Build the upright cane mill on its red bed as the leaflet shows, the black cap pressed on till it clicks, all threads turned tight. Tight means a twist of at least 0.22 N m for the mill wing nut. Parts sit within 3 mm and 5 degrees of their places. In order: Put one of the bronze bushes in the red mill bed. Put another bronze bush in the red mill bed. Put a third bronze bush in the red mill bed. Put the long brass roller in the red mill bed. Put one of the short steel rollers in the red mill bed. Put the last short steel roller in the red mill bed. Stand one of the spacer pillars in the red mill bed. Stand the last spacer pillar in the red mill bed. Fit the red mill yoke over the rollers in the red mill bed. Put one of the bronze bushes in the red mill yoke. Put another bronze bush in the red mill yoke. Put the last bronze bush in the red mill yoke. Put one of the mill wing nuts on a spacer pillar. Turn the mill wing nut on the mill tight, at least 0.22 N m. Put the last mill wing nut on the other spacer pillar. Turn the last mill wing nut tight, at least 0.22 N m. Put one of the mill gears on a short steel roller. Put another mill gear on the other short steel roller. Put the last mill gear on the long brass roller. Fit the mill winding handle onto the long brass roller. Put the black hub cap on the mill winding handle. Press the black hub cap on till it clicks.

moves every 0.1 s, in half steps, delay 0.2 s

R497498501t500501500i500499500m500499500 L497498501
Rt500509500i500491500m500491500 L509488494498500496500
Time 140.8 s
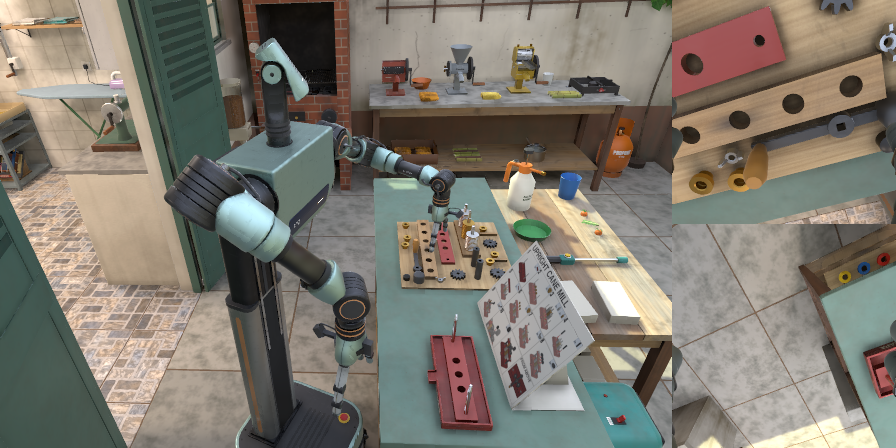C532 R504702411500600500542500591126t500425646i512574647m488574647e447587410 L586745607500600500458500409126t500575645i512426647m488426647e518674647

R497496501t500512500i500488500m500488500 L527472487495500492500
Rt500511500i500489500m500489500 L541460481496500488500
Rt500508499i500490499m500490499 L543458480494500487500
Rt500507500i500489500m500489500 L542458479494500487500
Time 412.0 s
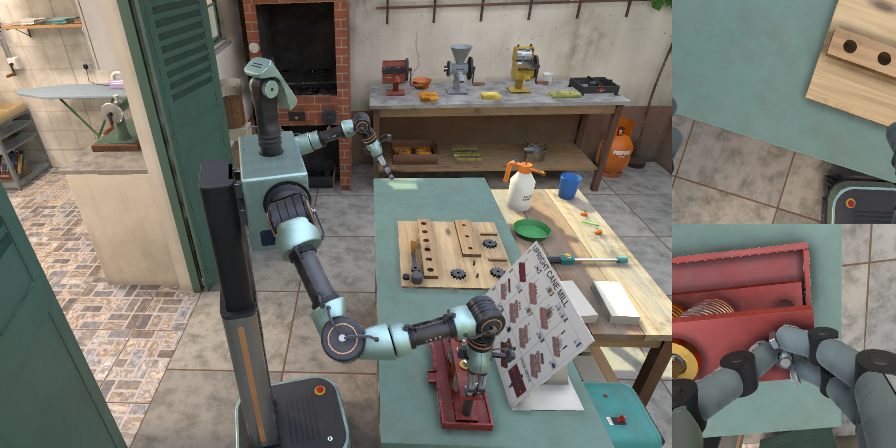C532 R578743439500600500488500401004t500487644i512503644m488512647e499694432 L544714694543590509521500402126t500575645i512426647m488426647e442684680

R491506499501512503500t500523486i500485491m500470484
hold
hold
hold
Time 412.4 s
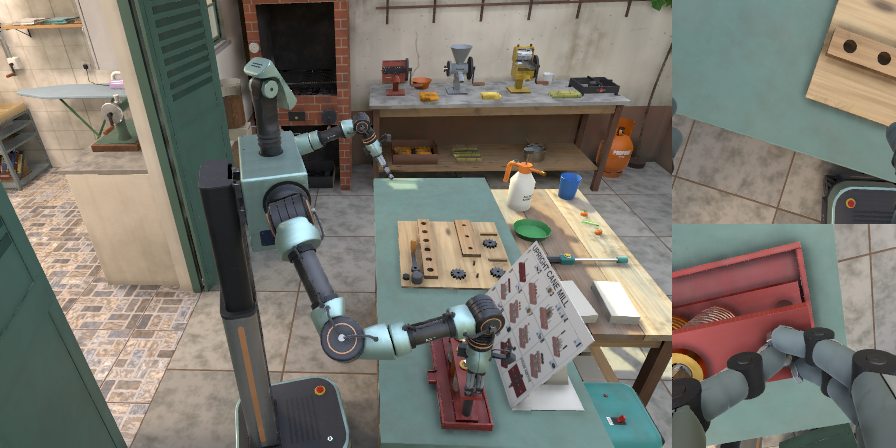C532 R578742439501600500478500403000t500492641i512501643m488514648e499694432 L544714694543590509521500402126t500575645i512426647m488426647e442684680

hold
R498498499500500500500
hold
hold
hold
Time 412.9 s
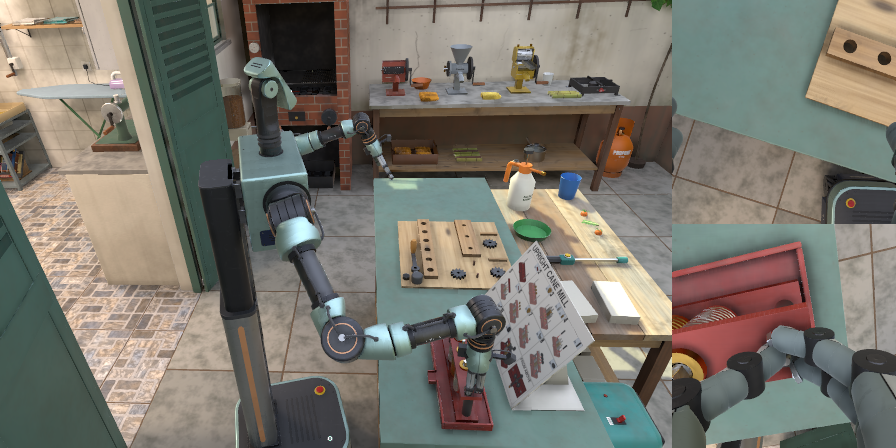C532 R578742439501600501478501402000t500492641i512501643m488513648e499694432 L544714694543590509521500402126t500575645i512426647m488426647e443684680

R497498501500500500500
hold
hold
hold
Rt500517491i500490494m500478489
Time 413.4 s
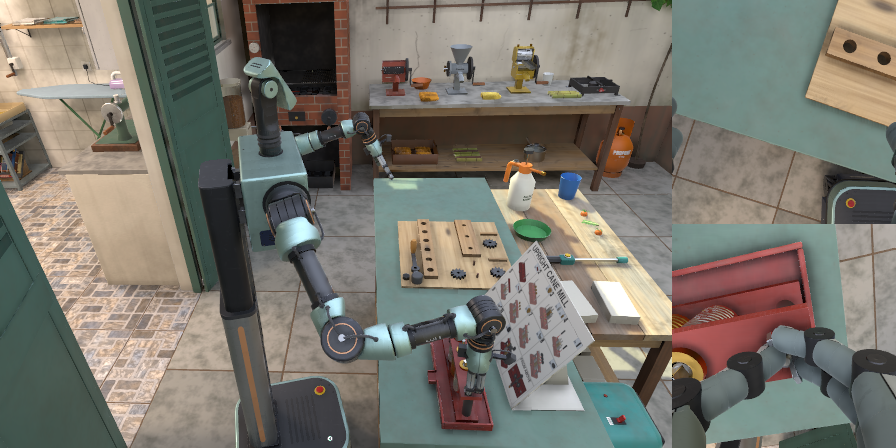C532 R578742439501600501479501402000t500492641i512501643m488513648e499694432 L544714694543590509521500402126t500575645i512426647m488426647e443684680

Rt500505498i500497499m500493498
Rt500499500i500501500m500501500
Rt500497500i500502500m500502500
Rt500496500i500503500m500503499
Rt500494501i500506500m500504499
Rt500489503i500514502m500506498
Rt500487504i500517503
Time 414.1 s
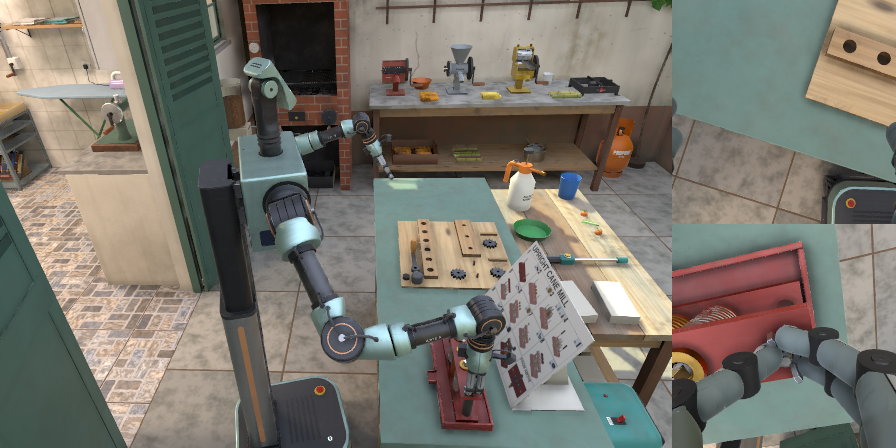C532 R578742439501600501478501402005t500489641i512505643m488518648e499694432 L544714694543590509521500402126t500575645i512426647m488426647e443684680

Rt500491503i500512503m500501499
Rt500498502i500505502
R497494498t500500501i500503501m500501500
R494476498497496501500m500501500
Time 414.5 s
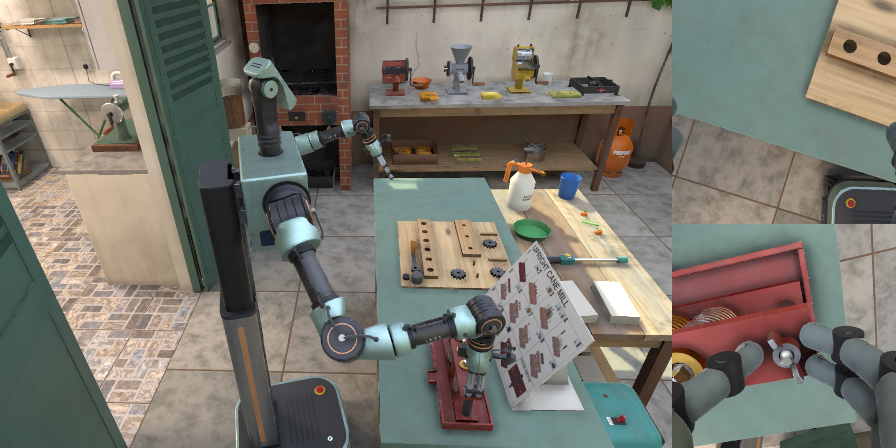C532 R579742439501600501478501402025t500478645i512519646m488521646e499694432 L544714694543590509521500402126t500575645i512426647m488426647e443684680

R491458504494484498500m500501500
R489448514491454492500
R487452525486426489500
R486460541481410488500
